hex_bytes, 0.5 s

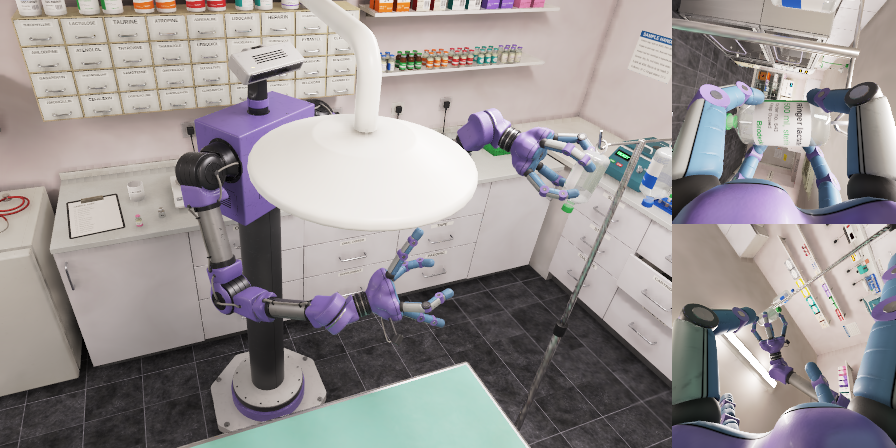R 285 782 917, 93 -31 19, -16 12 98, 111, tips 0 -65 179, 146 0 157, 0 65 179, -146 0 158. L 615 533 1016, 75 16 -65, 59 -59 55, 85, tips 0 56 178, 52 2 178, -3 -49 178, -49 -1 178. Camera 1211, 3 57 82, 100 -4 0

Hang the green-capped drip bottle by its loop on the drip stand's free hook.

8008008008008008006E48008008008008008008008008008008008008A182D87971F72A9A9A3F80080080080080080080C7FC80280080C801
